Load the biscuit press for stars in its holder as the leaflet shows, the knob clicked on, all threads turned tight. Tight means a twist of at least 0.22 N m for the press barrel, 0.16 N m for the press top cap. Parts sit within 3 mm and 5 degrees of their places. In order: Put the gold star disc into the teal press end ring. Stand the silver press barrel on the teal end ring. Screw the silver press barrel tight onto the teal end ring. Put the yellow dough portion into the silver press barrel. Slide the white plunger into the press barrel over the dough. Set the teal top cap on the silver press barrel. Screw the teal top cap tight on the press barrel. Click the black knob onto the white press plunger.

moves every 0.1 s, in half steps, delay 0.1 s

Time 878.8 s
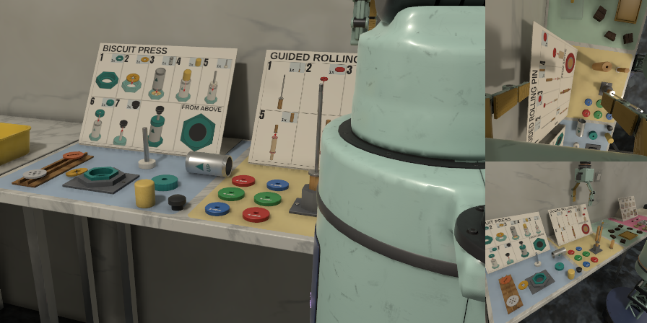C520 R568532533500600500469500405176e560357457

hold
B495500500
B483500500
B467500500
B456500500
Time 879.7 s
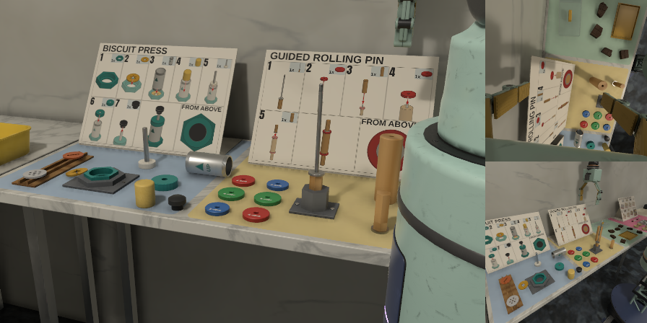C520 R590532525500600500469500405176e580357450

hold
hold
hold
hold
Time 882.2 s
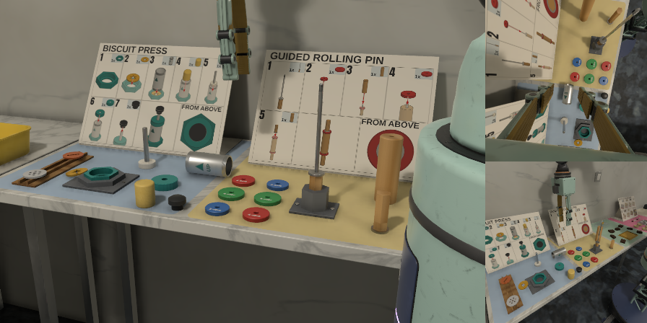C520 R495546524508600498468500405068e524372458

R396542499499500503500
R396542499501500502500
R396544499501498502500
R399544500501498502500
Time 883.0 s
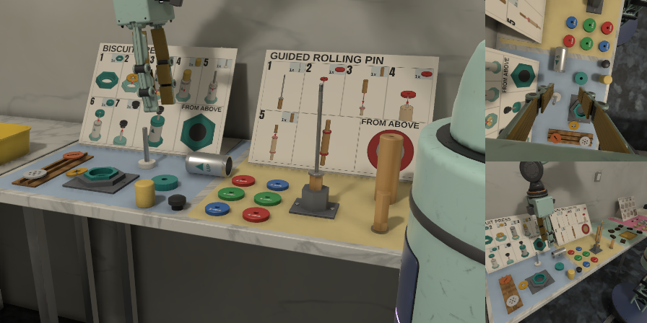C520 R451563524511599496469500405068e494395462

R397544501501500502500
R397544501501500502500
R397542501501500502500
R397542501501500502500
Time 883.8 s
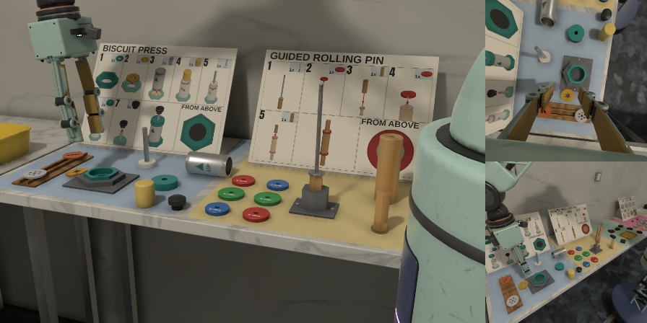C520 R408581523514599495469499405068e466427463

R473552502
R490536502
R501518502
R501508502
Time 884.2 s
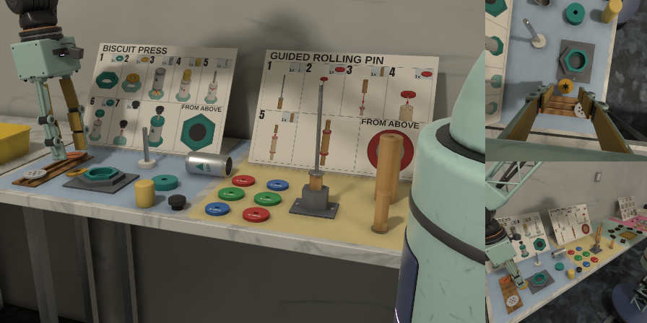C520 R400591523515599495468500405068e460439464

hold
R500500500
hold
hold
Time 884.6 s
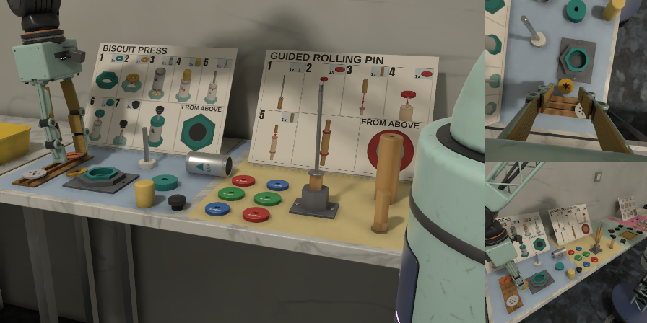C520 R401592523513599495468500405068e461439464

hold
R503522501
R506544500
R506552500
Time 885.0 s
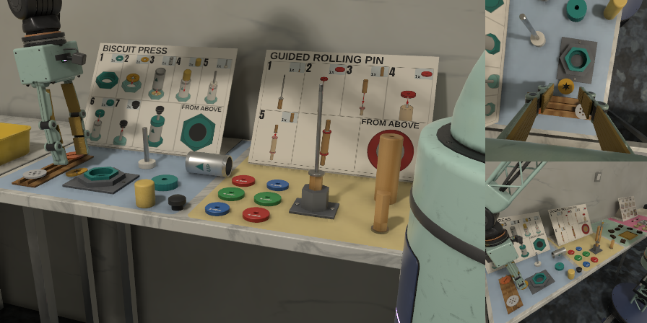C520 R401595523513599495468500405068e460439464

R504538498
R502520499
R502510499
hold
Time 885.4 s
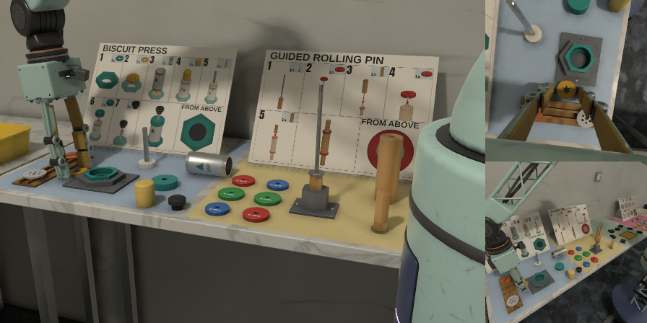C520 R402602523513599495468500405068e459445466

hold
hold
R500500500500500500477
hold
hold
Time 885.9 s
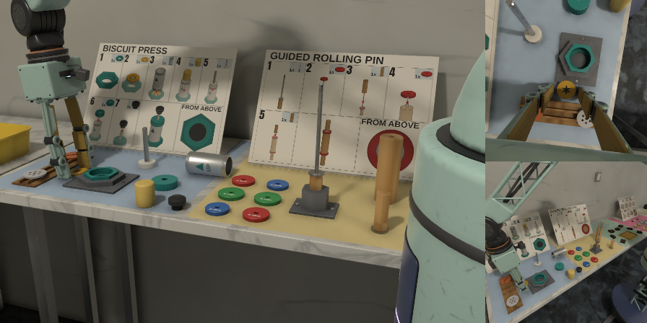C520 R402602523513599495468500405068e459444466

hold
hold
hold
R500500500500500500493
R500500500500500500504
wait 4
R498480501
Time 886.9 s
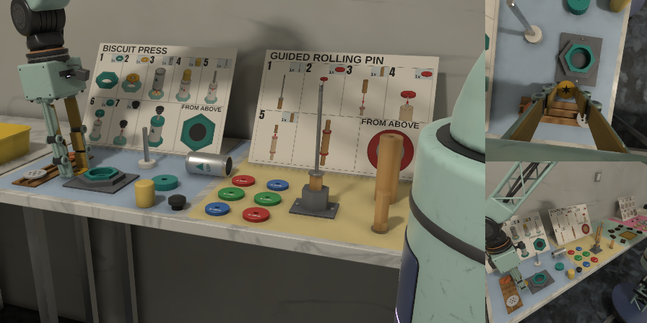C520 R402602523513599495468500405050e459444466

R501460497501500502500
R522446485502500506500
R546448470504500509500
R563452459502500510500
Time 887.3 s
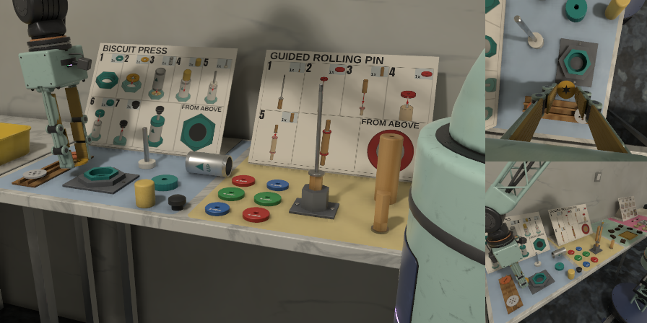C520 R404594521510599497469501405050e462436464

R570460454500500511500
R565482458499500509500
R554498467500500506500
R531512481499500503500
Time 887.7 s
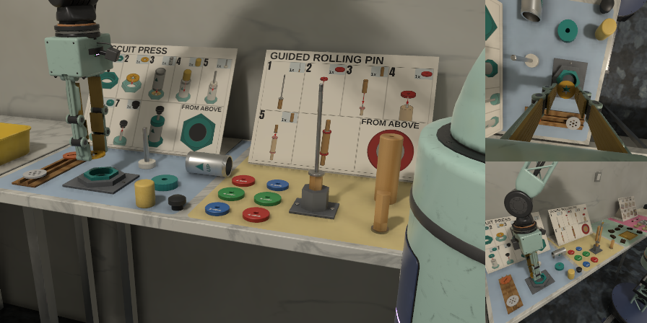C520 R418587512501600501469501405050e472414460

R512518493
R500514500497500499500
hold
hold
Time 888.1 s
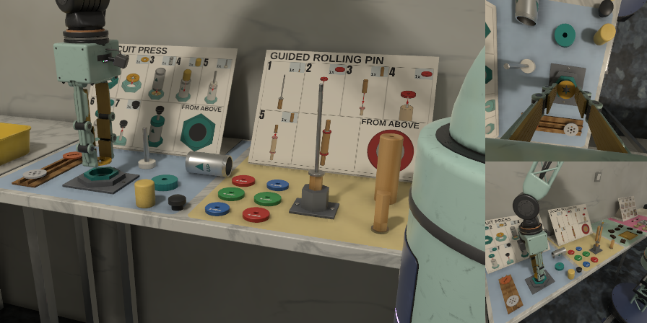C520 R421590511500600500469500405050e473413460

R500500500
hold
hold
R501516502
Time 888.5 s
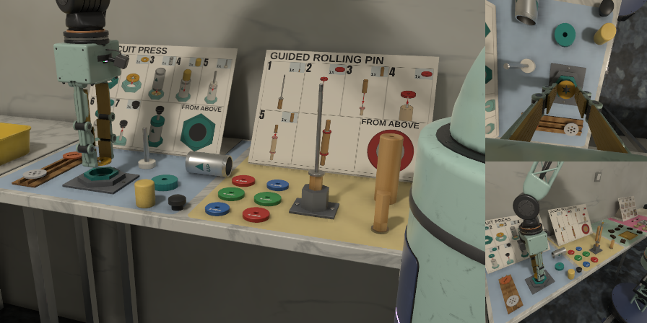C520 R421590511500600500469500405050e473413460

R501532502
R499536503
R500522500500500500511
hold
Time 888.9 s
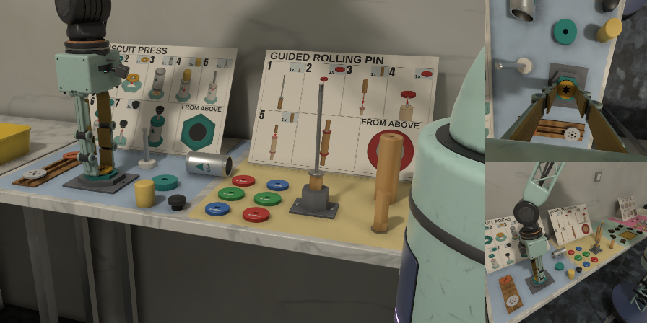C520 R421596511500600500469500405050e472417462

hold
R500502500
hold
hold
R503478501500500500512
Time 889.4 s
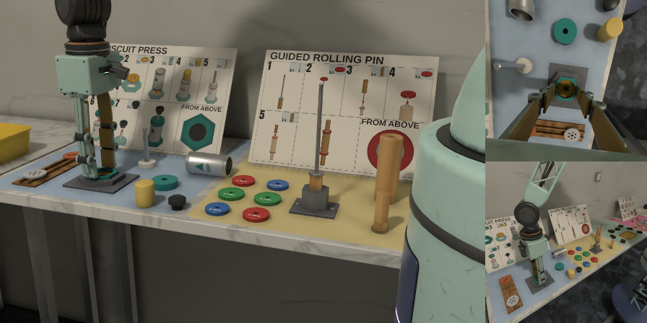C520 R421596511500600500469500405061e472417462

R508452503499500498500
R531430507496500491500
R555434514494500481500
R580456521491500471500
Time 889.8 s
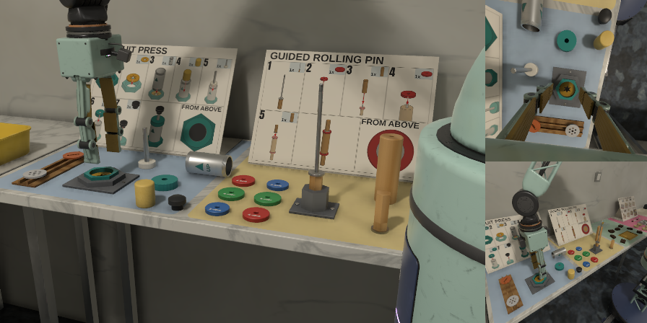C520 R425586512504600499469500405073e475412460

R596478524488500464500
R604494527487500462500
R606494526488500460500
R608492527488500460500
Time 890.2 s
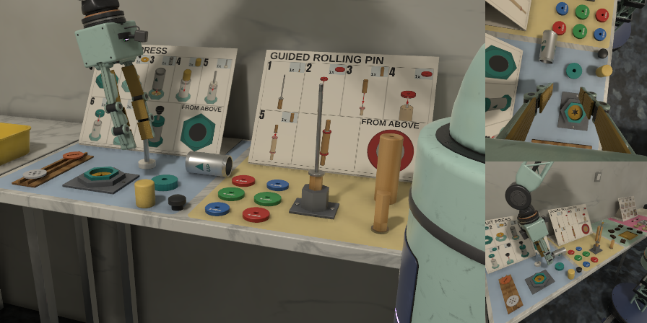C520 R444581517525596491469499405073e478413465

R606494526488500460500
R606496526488498460500
R603498525490498461500
R584516522493498466500
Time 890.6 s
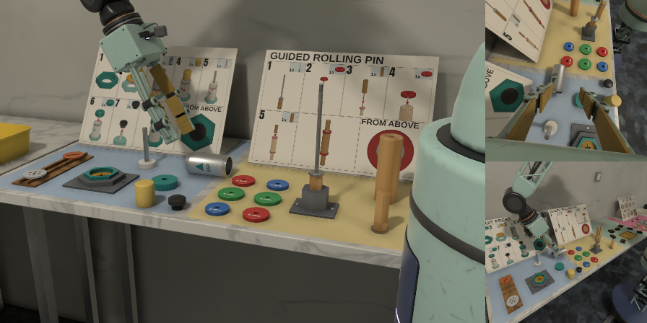C520 R466579522548586483469499405073e479422472

R562532516493500473500
R535540507
R514534503498498490500
R504518498
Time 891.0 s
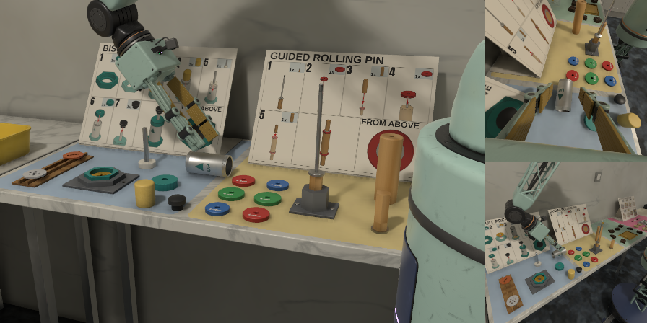C520 R477585525560577479468499405073e479434479

R498508501
hold
hold
R501520502
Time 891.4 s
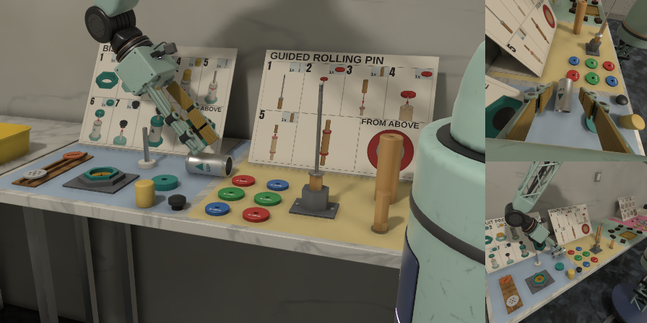C520 R477587525561576480469500405073e478437479

R499540503
R499556503
R500556500
R500544500503498501500
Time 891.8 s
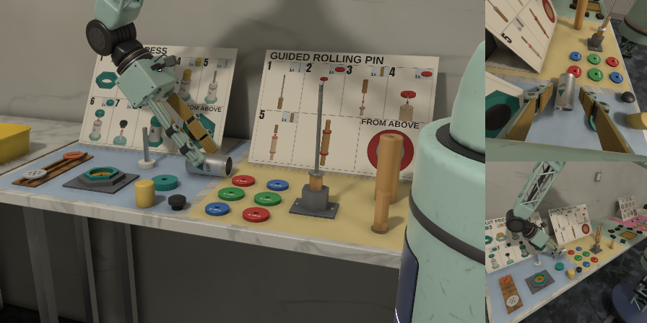C520 R477595525562576479469499405073e476442481

R500530500
R500512500
hold
hold
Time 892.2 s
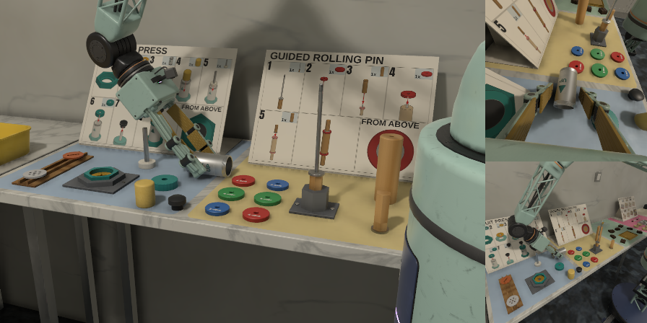C520 R477600526562576481470500405073e475447482

R500498500501500502469
hold
hold
hold
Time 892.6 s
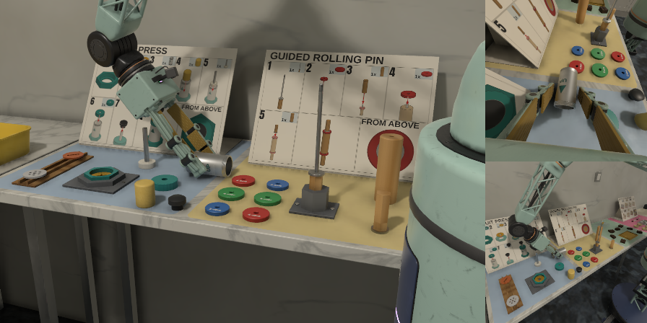C520 R477600526561577481470500405061e475446482

hold
hold
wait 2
R497474499498498501500
R491446499496494506500
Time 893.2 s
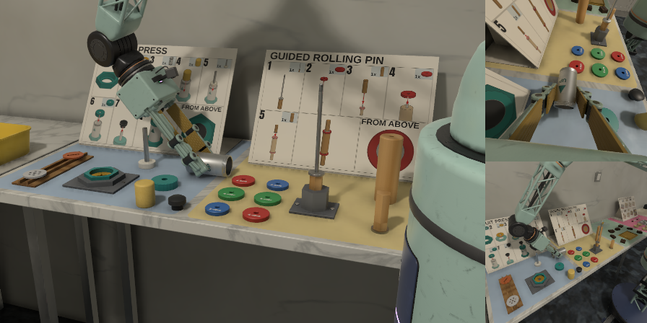C520 R477600526561577481470500405051e475446482

R472430494492482523500
R455436490487468538500
R441454487487456548500
R434472486488450555500
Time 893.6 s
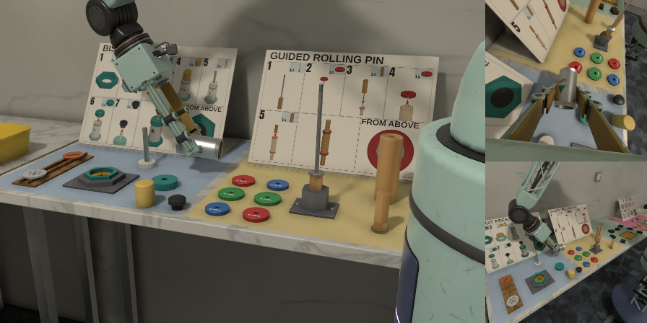C520 R470587524549586486488490401051e479430477

R434482486487448553500
R435484490488448550500
R440486490488452544500
R444486490484454539500
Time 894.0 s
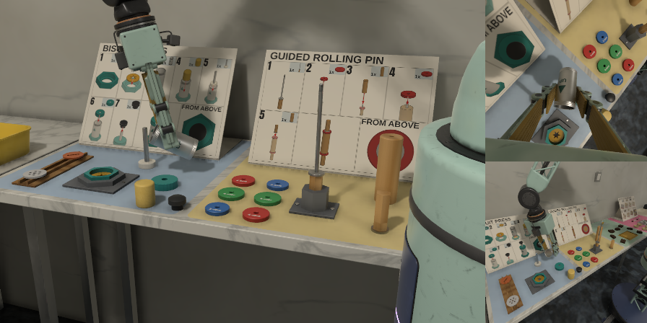C520 R457584521521597492531486406051e486411470

R446486490479456534500
R446488490476456531500
R448488489471456529500
R446490490466456529500
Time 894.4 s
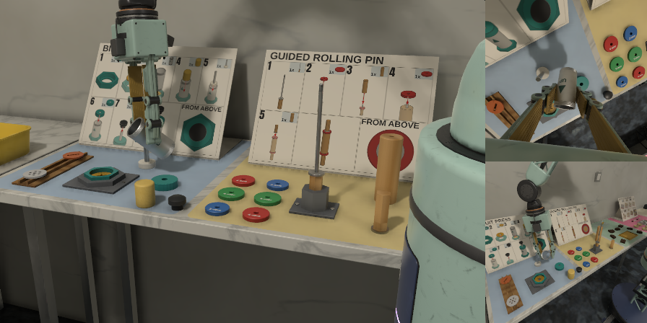C520 R446581519504598482562484424051e490408471

R443490487459456532500
R438488486452454535500
R441488487450454537500
R445490488450460537500
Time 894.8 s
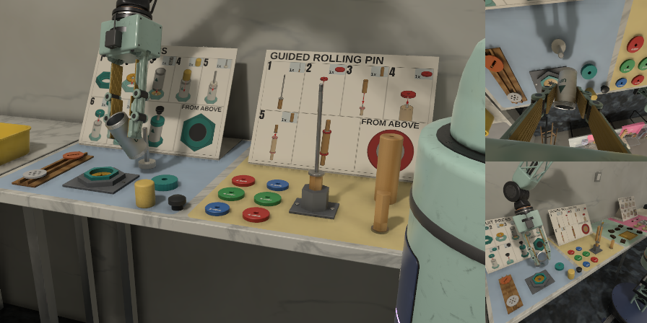C520 R434577516495589455587482455051e490421480

R449498486455466538500
R457512489459472536500
R463524489463478532500
R477530492476488521500
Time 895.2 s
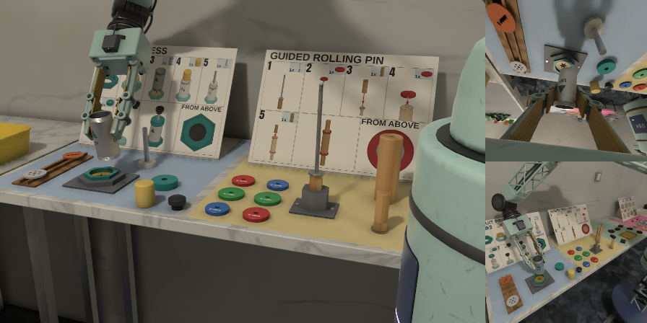C520 R424578514491571430598495482051e487448491

R491530495487496510500
R499520498
hold
hold
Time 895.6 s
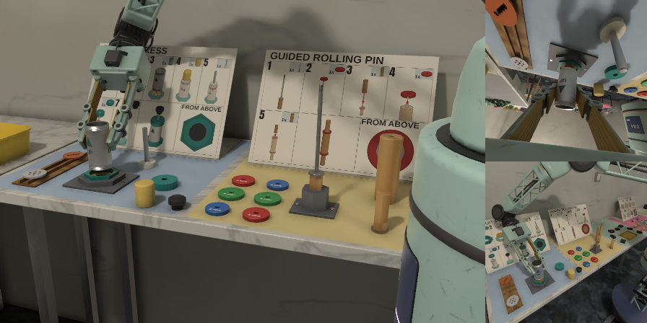C520 R422583513489563423599500486051e486464495

R500500500503500501500
hold
hold
R500510500
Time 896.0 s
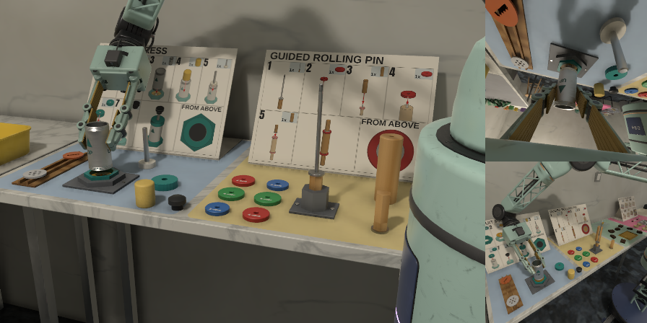C520 R422583513489564424599501486051e486464495

R499520498
R499522498
R500516500
hold
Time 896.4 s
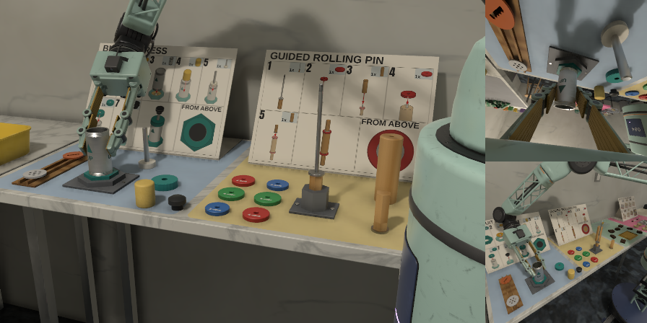C520 R422586513489564424599500486051e485466495

hold
R500502500500500500517
hold
R500502500
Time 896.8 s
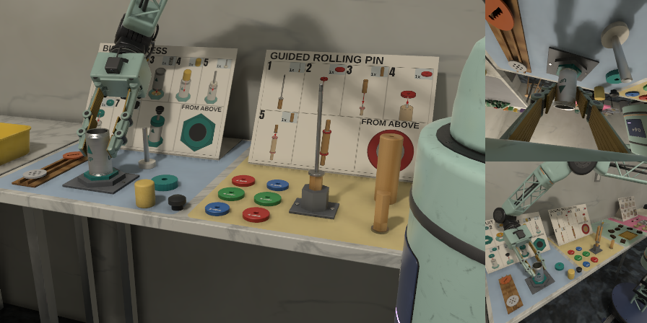C520 R422587513489564424599500486059e485467496

hold
R500500500504500498500
R499496498518500497500
R498490496533500495500
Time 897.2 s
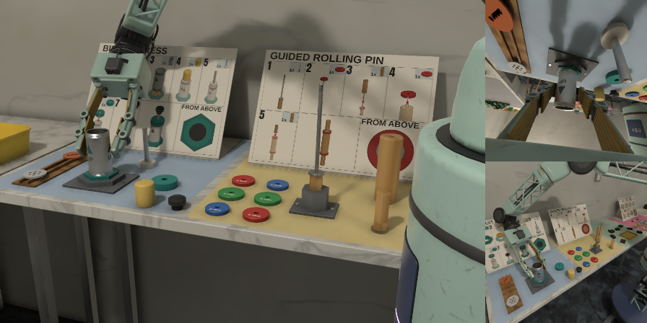C520 R422587513489565425599500486068e485467495

R498482496543500493500
R500484500548500491500
R501482497550500490500
R500480496555498491500
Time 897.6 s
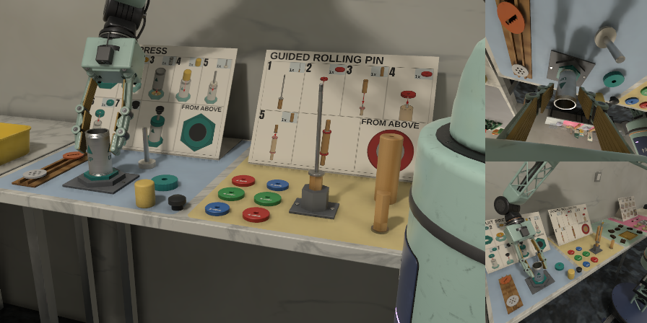C520 R421585512491584446599501485068e483442487

R501480497559496491500
R498478496563494490500
R498478496558474494500
R497482497548448496500
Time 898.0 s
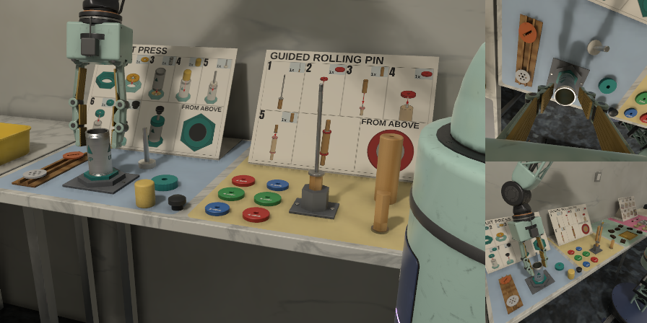C520 R422581511496598482599502488068e480415469

R497490499532430498500
R497496499514422498500
R500500500504434498500
R501502502499452498473
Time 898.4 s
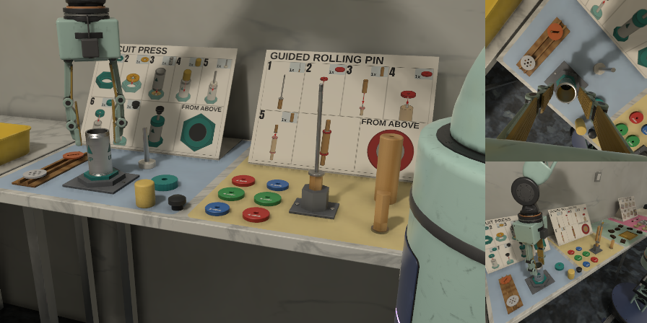C520 R421579511499600500593501538068e477405457

R500500500499474498500
hold
hold
hold
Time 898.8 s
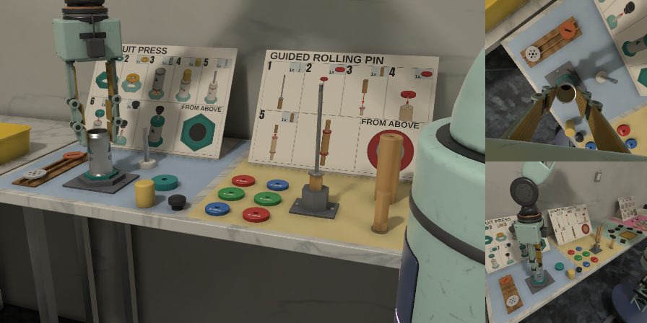C520 R421579511500600500585500553051e477405457

hold
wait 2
R500502500500534500500
R500502500500570500500
R500502500500584500500
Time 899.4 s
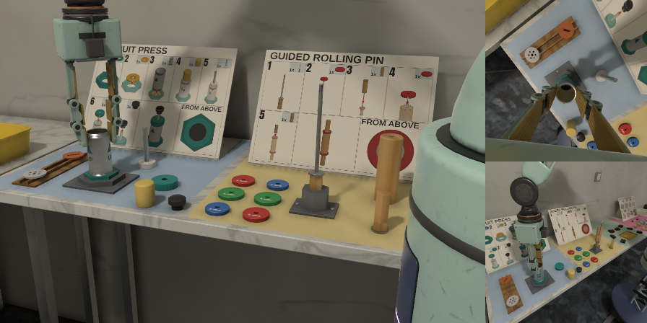C520 R421579511500600500589500545051e477405457

R500502500500584500500
R500502500500584500500
R500502500500586500500
R500502500500586500500
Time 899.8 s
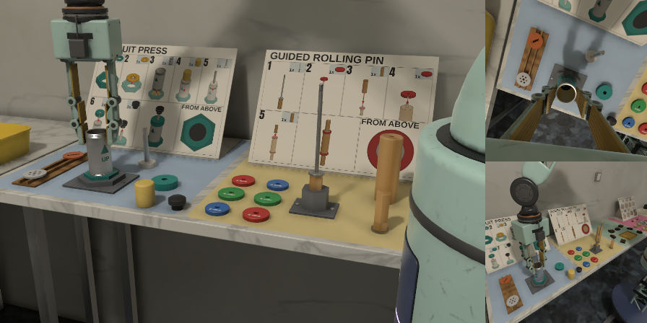C520 R421579511500600500599500484051e477405457

R500502500500584500500
R500502500500584500500
R500502500500584500500
R500502500500584500500
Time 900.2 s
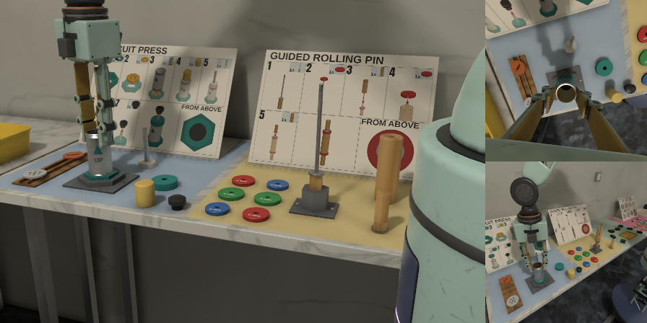C520 R421579511500600500571500429051e477405457

R500502500500584500500
R500502500500586500500
R500502500500586500500
R500502500500584500500
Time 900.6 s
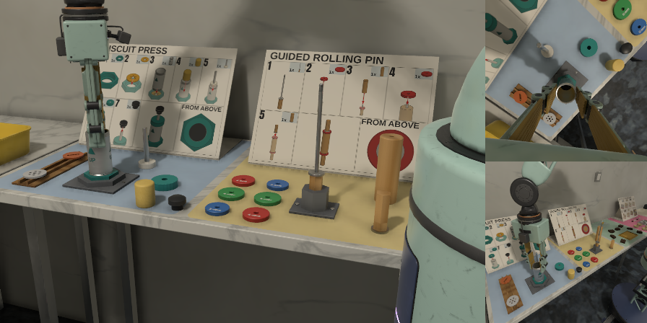C520 R421579511500600500516500401051e477405457

R500502500500584500500
R500502500500584500500
R500502500500584500500
R500502500500584500500
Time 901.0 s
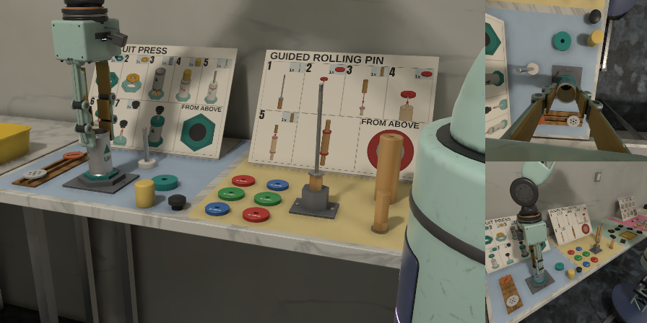C520 R421579511500600500456500410051e477406457

R500502500500586500500
R500502500500586500500
R500502500500584500500
R500502500500584500500
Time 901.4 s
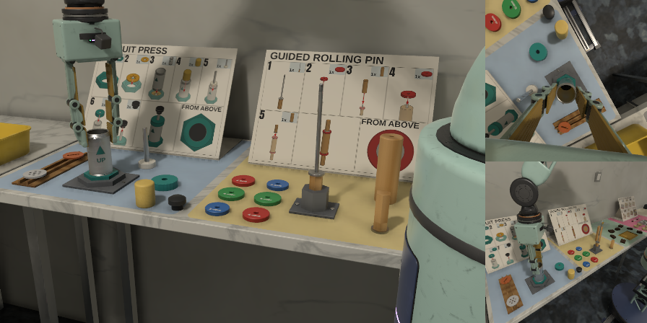C520 R421579511500600500412500453051e477406457

R500502500500584500500
R500502500500584500500
R500502500500584500500
R500502500500586500500
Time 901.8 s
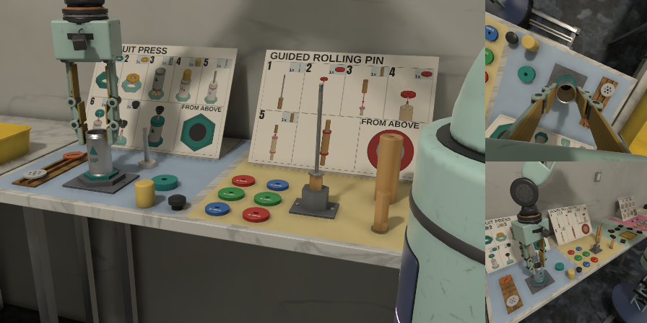C520 R421579511500600500401500513051e477406457

R500502500500586500500
R500502500500584500500
R500502500500584500500
R500502500500584500500
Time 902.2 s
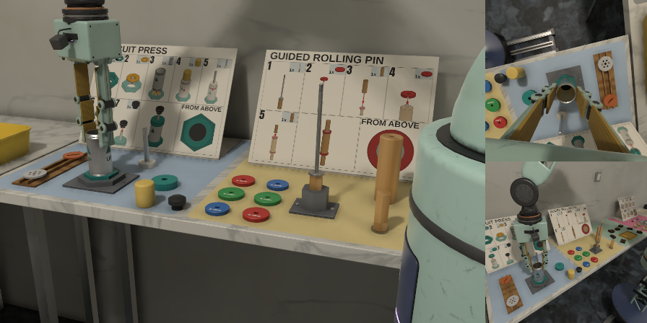C520 R421579511500600500428500569051e477406457

R500502500500584500500
R500502500500584500500
R500502500500584500500
R500502500500586500500
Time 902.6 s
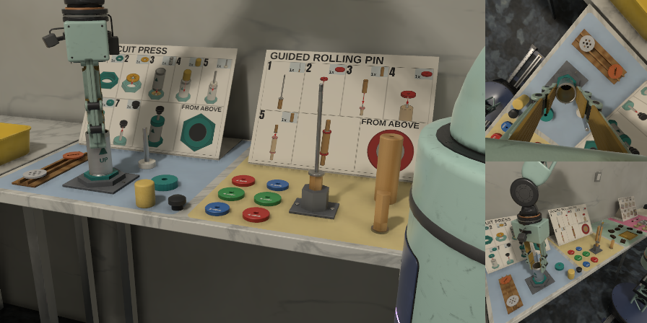C520 R421579511500600500481500598051e477406457

R500502500500582500500
R500502500500570500500
R500502500500552500511
R500502500500528500500
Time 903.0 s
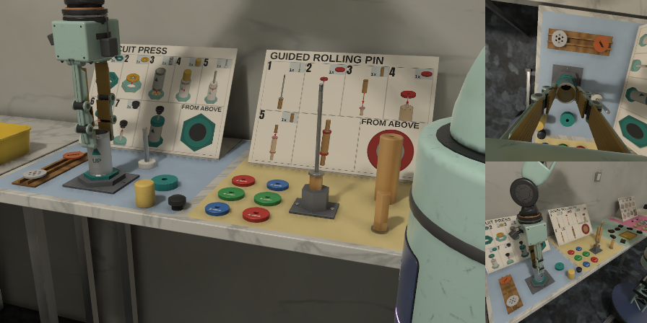C520 R421580511500600500538500592051e477406457

hold
hold
hold
hold
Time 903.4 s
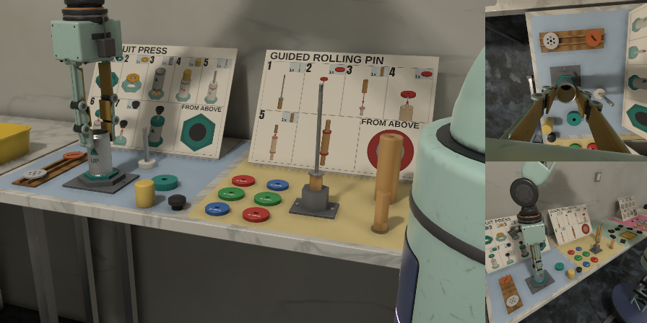C520 R421580511500600500550500587051e477406457

hold
hold
R500500500500494500500
R500500500500466500500
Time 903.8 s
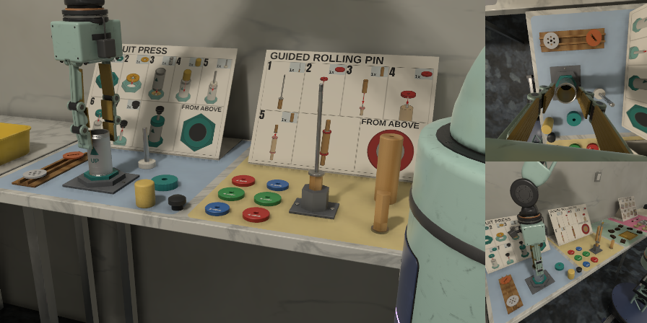C520 R421580511500600500549500587062e477406457

R500500500500436500500
R500500500500420500500
R500500500500416500500
R500500500500418500500
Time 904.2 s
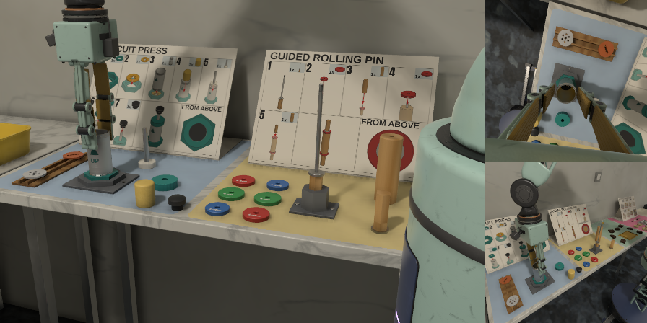C520 R421580511500600500513500599062e477406457

R500500500500418500500
R500500500500418500500
R500500500500416500500
R500500500500418500500
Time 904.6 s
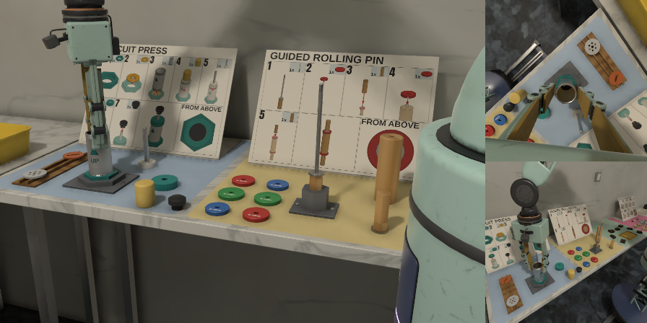C520 R421580511500600500454500589062e477406457

R500500500500418500500
R500500500500418500500
R500500500500418500500
R500500500500418500500
